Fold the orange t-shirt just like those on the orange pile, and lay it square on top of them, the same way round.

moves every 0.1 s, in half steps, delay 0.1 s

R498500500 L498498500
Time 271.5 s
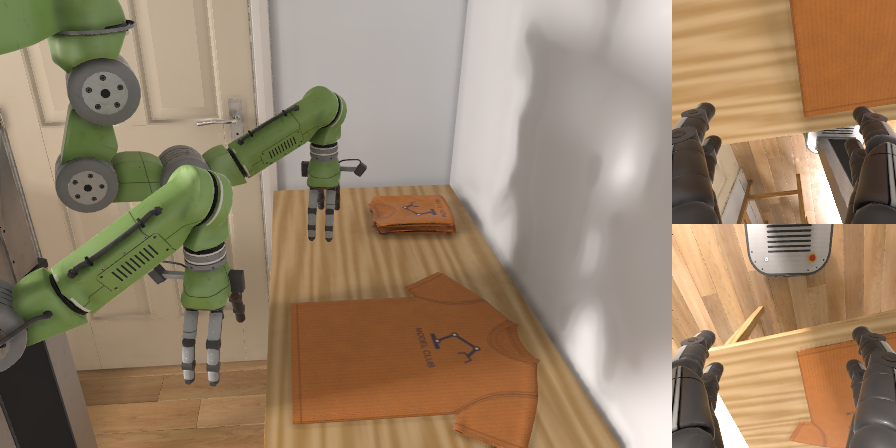C528 R453646422500600500512500599126t518426647i518574647m482574647r482426647e390611388 L494646528500600500488500401126t518574647i518426647m482426647r482574647e427607497

L500494502500506500500
L504486509500514500500
L507480514500520500500
L508478516500524500500
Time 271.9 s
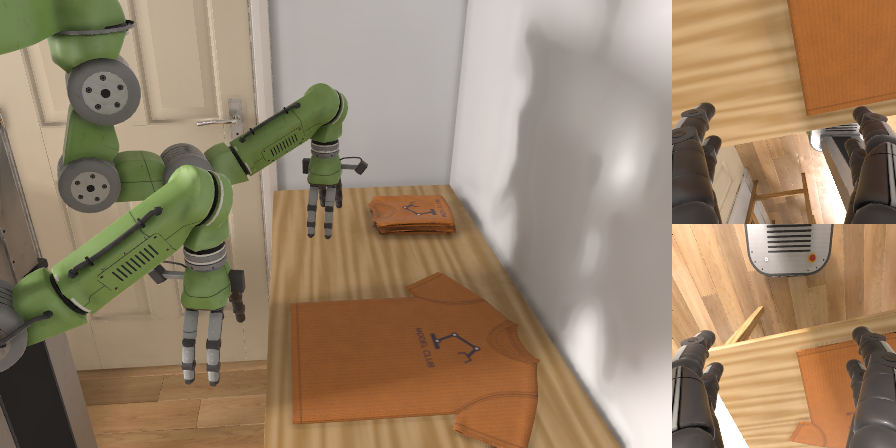C528 R454646422500600500512500599126t518426647i518574647m482574647r482426647e390611388 L495644530500600500480500402126t518574647i518426647m482426647r482574647e429605499

L508478516500526500500
L508476516500528498500
L508474518500530498500
L510474519500530500500
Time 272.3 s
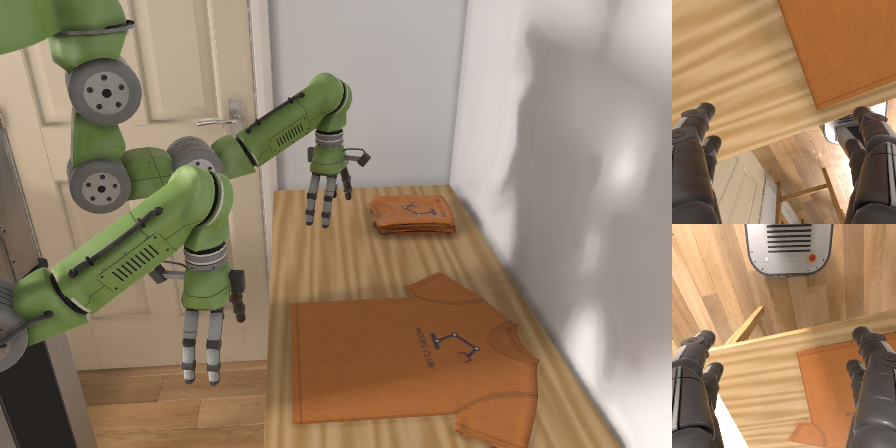C528 R454646422500600500512500599126t518426647i518574647m482574647r482426647e390611388 L498640534500600500460500408126t518574647i518426647m482426647r482574647e432603501

L510474519500530500500
L509472521502532500500
L511470521502532500500
L511470521500534500500
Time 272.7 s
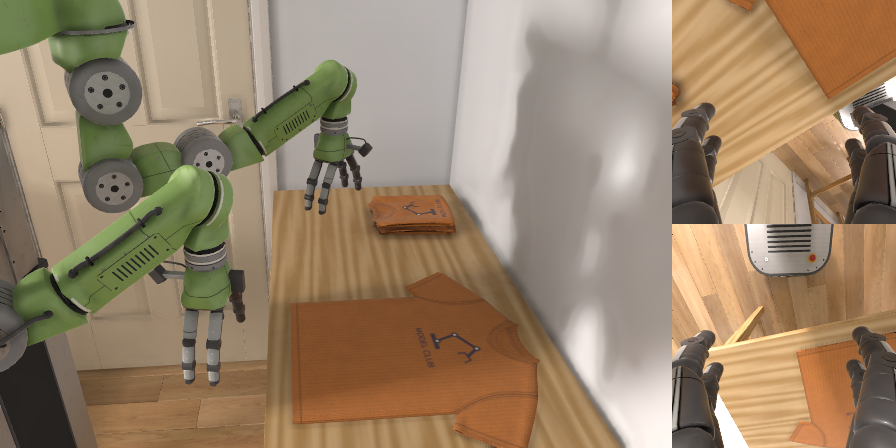C528 R454646422500600500512500599126t518426647i518574647m482574647r482426647e390611388 L500635538500600500442500418126t518574647i518426647m482426647r482574647e436600504

L511470521500534498500
L511470523500534498500
L511470523500536500500
L511468523500536500500
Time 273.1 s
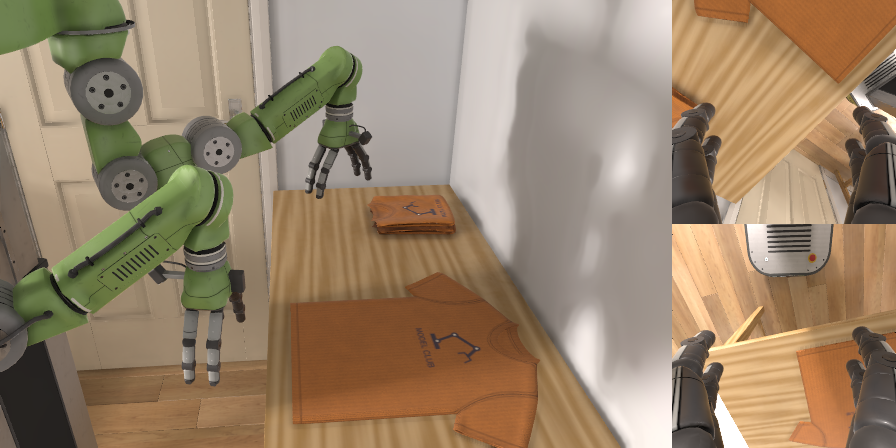C528 R454646422500600500512500599126t518426647i518574647m482574647r482426647e390611388 L503629543500600500423500436126t518574647i518426647m482426647r482574647e440595507

L513468522500536500500
L513468522500536498500
L511468523502536499500
L511468523502534499500
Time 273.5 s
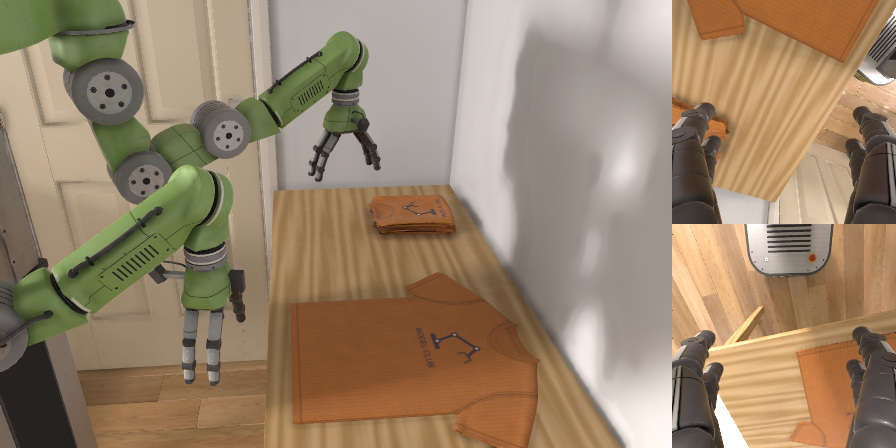C528 R454646422500600500512500599126t518426647i518574647m482574647r482426647e390611388 L506622549500600500408500462126t518574647i518426647m482426647r482574647e445587512

R497498497 L511468521500534500500
L511468521500536500500
L511470521500536498500
L511470521500534498500
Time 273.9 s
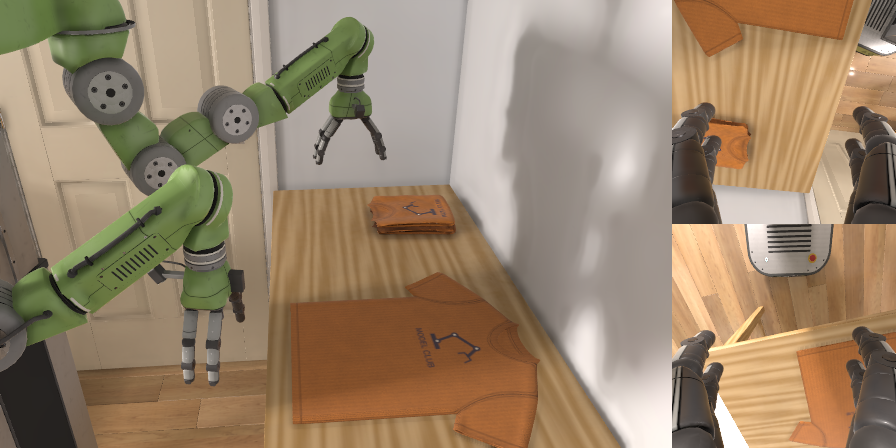C528 R453646422500600500512500599126t518426647i518574647m482574647r482426647e390611388 L509616553500600500401499484126t518574647i518426647m482426647r482574647e448582515

L511470521502534500500
L509470521502534500500
L509470521500532498500
L510472519500530498500
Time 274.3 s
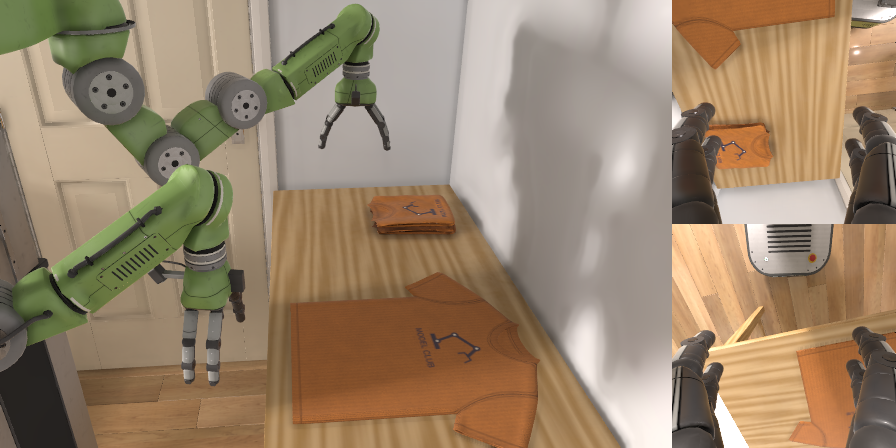C528 R453646422500600500512500599126t518426647i518574647m482574647r482426647e390611388 L512611558499600500400499509126t518574647i518426647m482426647r482574647e451576518

L510472519500530498500
L508474516500528500500
L508476516502526500500
L508476516502526499500
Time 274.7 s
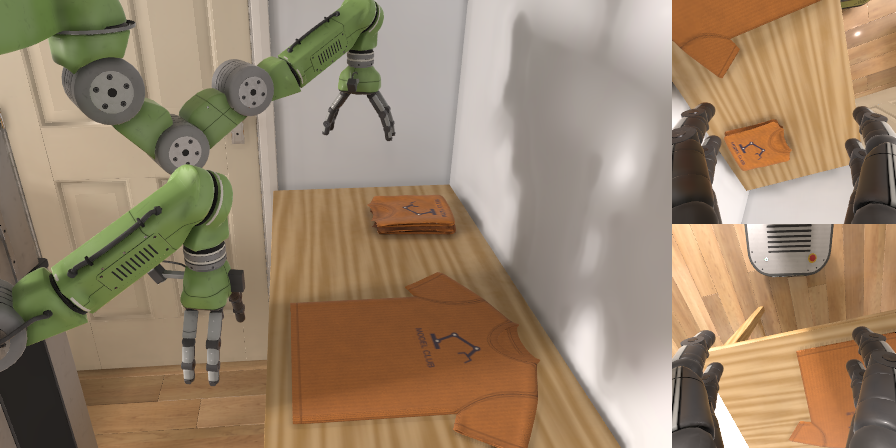C528 R453646422500600500512500599126t518426647i518574647m482574647r482426647e390611388 L514605562499600499405500530126t518574647i518426647m482426647r482574647e454571522

L507476514500524498500
L505478514500522498500
L502484509500516498500
L500492502500508500500
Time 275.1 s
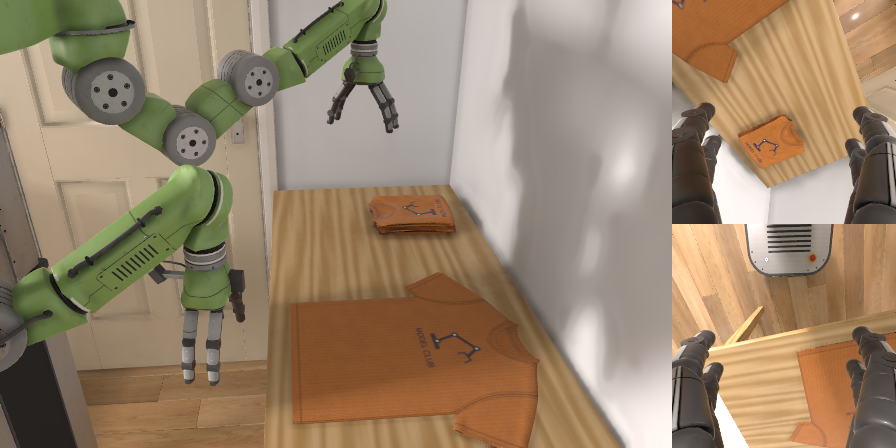C528 R453646422500600500512500599126t518426647i518574647m482574647r482426647e390611388 L516601566500600500412500547126t518574647i518426647m482426647r482574647e457566525

hold
L499498498
hold
hold
R502500500500494500500 L500502482502502499500
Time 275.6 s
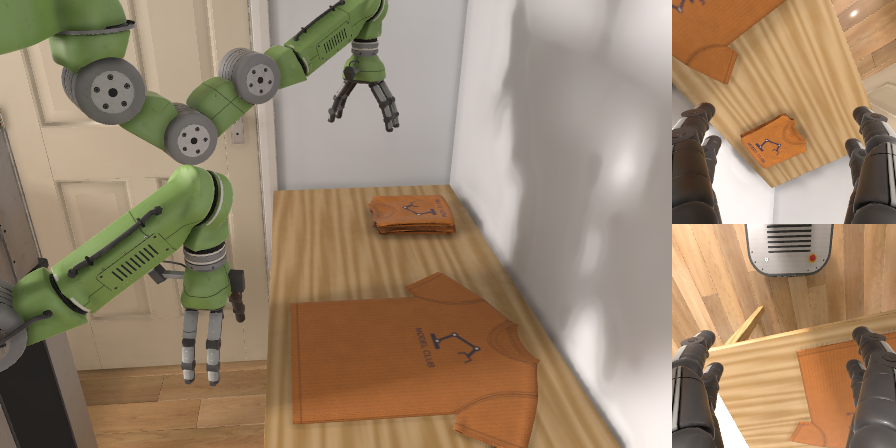C528 R453646422500600500512500599126t518426647i518574647m482574647r482426647e390611388 L517601566500600499412500548126t518574647i518426647m482426647r482574647e458566525

R508502502500486500500 L504510458502504499500
R514502501500480500500 L509518438500506500500
R516502500500476500500 L512522427500506500500
R518502502500472498500 L513524421500506500500
